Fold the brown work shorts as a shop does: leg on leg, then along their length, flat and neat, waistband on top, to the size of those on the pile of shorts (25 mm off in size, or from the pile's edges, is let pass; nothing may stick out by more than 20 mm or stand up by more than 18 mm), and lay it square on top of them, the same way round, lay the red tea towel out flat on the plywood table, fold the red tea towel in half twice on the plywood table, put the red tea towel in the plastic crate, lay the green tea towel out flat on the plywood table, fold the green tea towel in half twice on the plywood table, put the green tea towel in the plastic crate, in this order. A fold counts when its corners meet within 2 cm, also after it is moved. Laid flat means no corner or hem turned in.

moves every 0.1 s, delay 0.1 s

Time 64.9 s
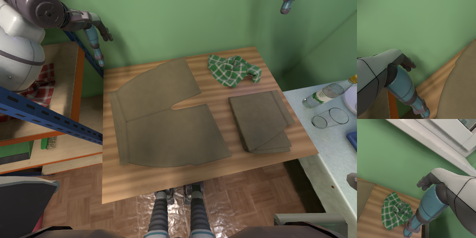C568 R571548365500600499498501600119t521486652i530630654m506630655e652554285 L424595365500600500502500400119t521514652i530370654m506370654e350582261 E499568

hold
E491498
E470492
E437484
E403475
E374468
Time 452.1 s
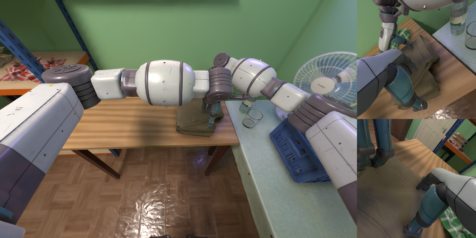C551 R529638400495600500401495485113t524491651i529618656m505630654e610575312 L539623349498598479493479402090t521498654i530387655m506387655e422560327 E500552

L504501513500514500500
L506502514500514500500e500494501
L508503515500514500500e501494501
Rm500502500 L508503516500514499500e502496501
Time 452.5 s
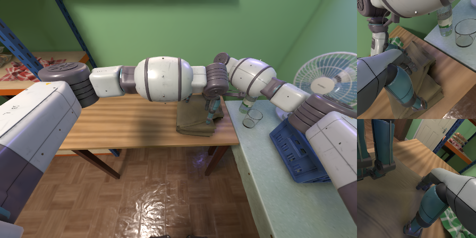C551 R529638400495600500401495485113t524491651i529619656m506630654e610576312 L541623354493598479474478406090t521498654i530387655m506387655e421559328 E500552

L509505515500514499500
L508506514500514499500
L508507510500513500500
Rm500502500 L507509507501512500500
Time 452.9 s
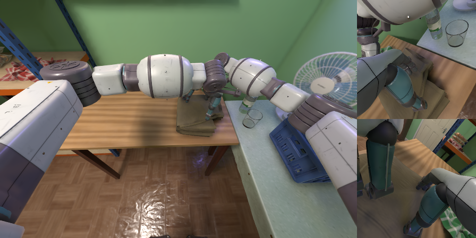C551 R529638400495600500401495485113t524491651i529619656m506630654e610576312 L544625360490598481455478413090t521498654i530387655m506387655e422558328 E500552

Ri500498501 L505512504
Rm500501501 L503515502500503499500
L502515501
Ri500499500 L501513500
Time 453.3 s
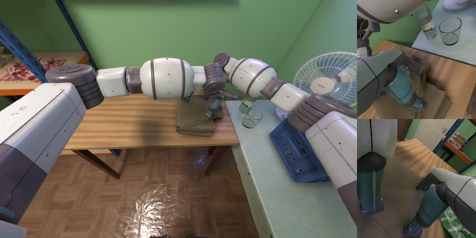C551 R529638400495600500401495485113t523491651i529618657m506630655e610576312 L546630361488598482448478418090t521498654i530387655m506387655e424561328 E500552

Ri500500499 L501508500
Ri500501499m500502499
hold
hold
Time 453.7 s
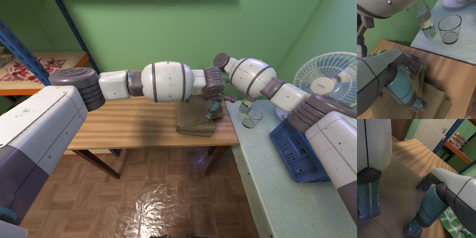C551 R529638400495600500401495485113t524491651i530620655m506630655e610576312 L546633361489598482448479417090t521498654i530387655m506387655e424563327 E500552

Ri500499501 L500501501
Ri500498501 L501503501501500500500e501498501
L501505500
Ri500499500 L500505500
Ri499500500 L500504500
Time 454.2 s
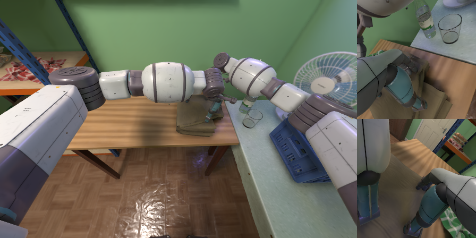C551 R529638400494600500401495485113t524491651i530619656m506630655e610575312 L546634361488598483448479417090t521498654i530387655m506387655e425562328 E500552

L500504501
Ri500501500
Rm499502499
hold
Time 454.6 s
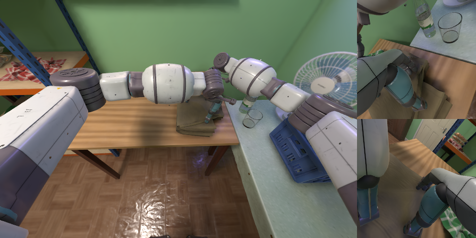C551 R529638400495600500401495485114t524491651i529620656m506631654e610575312 L547635361489598483448479417090t521498654i530387655m506387655e425563327 E500552

Ri500501499
Ri500502499 L500501500
hold
Rm500501500
hold
Ri500499500 L500500500m500499500
Li499500500
Ri500498501m500501501
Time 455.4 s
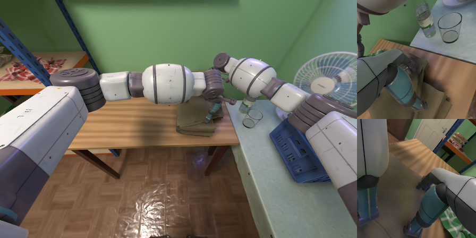C551 R529638400495600500401495485114t523491651i530621655m506631654e610575312 L547635361489598483448480417090t521498654i530387655m506387655e425563327 E500552

Ri500497501
hold
hold
L501501500499501500500
L503502499
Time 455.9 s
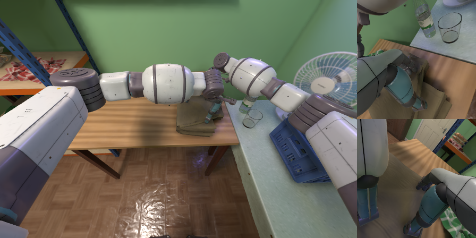C551 R529638400495600500401495485113t523491651i529619656m506630655e610575312 L547635361489598483448479417091t521498654i529387655m506386655e425563327 E500552

L505501499
Rm500502499 L506501500i501500500
L506500500m500501500
L507501500
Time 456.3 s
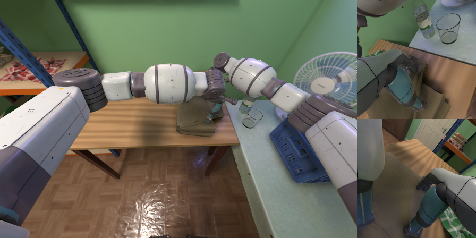C551 R529638400495600500401495485113t524491651i529619656m506630655e610575312 L548635361488598482447479418091t521498654i530387655m506386655e426564328 E500552

L507500500
L507501500
L506501500
L506501500m500499500
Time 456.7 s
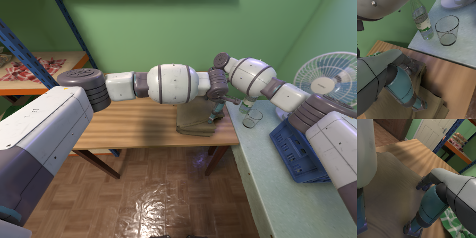C551 R529638400495600500401495485113t524491651i530619656m506630654e610575312 L551635361488598482447479418090t521498654i530387655m506387655e429564328 E500552

hold
Lm501499500
hold
Rm500503499
hold
Rm500503500 Li500499500
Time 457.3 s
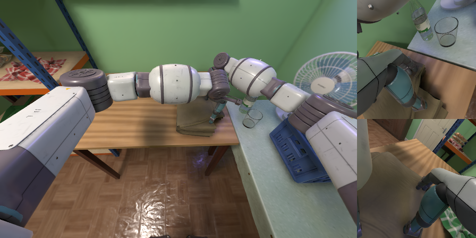C551 R529638400495600500401495485113t524491651i530619656m506630655e610575312 L552635361489598482447479418091t521498654i530387655m506387654e430564328 E500552

hold
Lm499500500
hold
Li501499500
Rm499502500
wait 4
Lm501500500
hold
Rm500503499
hold
Li499500500
Lm499500500
hold
hold
hold
Li501500500
hold
hold
hold
Rm500502500
Lm501500500
hold
R500501500 L500500500
R500495500 L500494500
R500487500m499502500 L500485500e499490502
R500479500 L500478500e498486503
R500475500501500500500t498497501i500507499 L499475500501500499500e497484503
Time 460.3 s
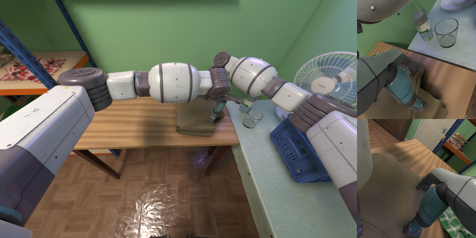C551 R529636400495600500401495485113t524491651i530618656m506631655e611575312 L552633361489598482447479418091t521498654i530387655m506387654e430563328 E500552

R501477500502501499500t498496501i500511498m500499500 L495479498e492489501
R502480501503502499500i500509498 L490482498503500498500
R504486501504502499500t499499500 L481488496503500498500
R505488502504502499500t500499500i500502499m501499500 L475489496503500497500
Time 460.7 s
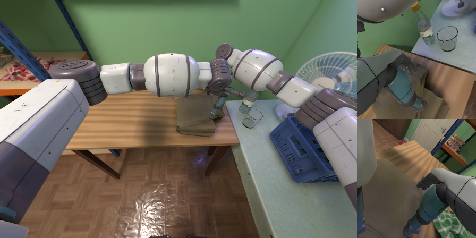C551 R529627400496600502401496486119t522487652i530628654m505631654e614571312 L550624361490598485447482417091t521498654i530387655m506387654e426558329 E500552

R507489503504502499500 L468489495503500498500m499500500
R509489504504502499500 L464491494503500498500e460495489
R510490504505502499500 L461492494504500498500e457494487
R510490504505502499500 L459493494503500498500e454496484
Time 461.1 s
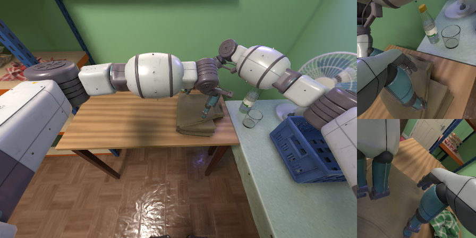C551 R532622401497600508401498488119t522486652i530629653m506631654e618568310 L539620359494599490446488417091t521498654i530387655m506387654e412557325 E500552

R510492503504502499500 L459495493503500498500e455499482
R511490504504502500500 L460495494503500498500e457497481
R510491503504502500500 L462496494503500498500e460498480
R511490503504502500500 L464496495503500498500e462498479
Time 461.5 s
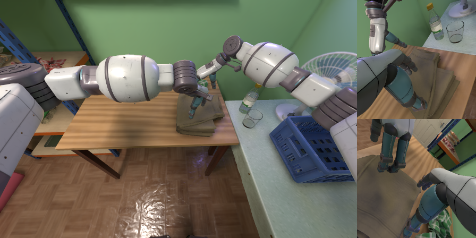C551 R536618403499599515400500491119t522486652i530629653m506631654e622566308 L522617356497600495446494416091t521498654i530387655m505387654e394555318 E500552

R510488502504502500500 L467497495503501498500e464499478
R511488502504502500500 L467498496503501498500e465499477
R512489502505503500500 L468498496503501497500e465499475
R512488502505503501500 L467497496504501497500e467497474
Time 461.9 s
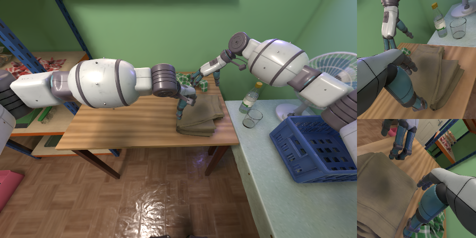C551 R541614404499598520400500494119t522486652i530629653m506631654e626565305 L508616355500600500445500417091t521498654i530387655m505387654e379555309 E500552

R512487502504502501500 L467497496504502498500
R513487502504502501500 L467498495504502498500
R513487502504502501500 L467498496503501497500
R514488502504503501500 L467499496503501497500
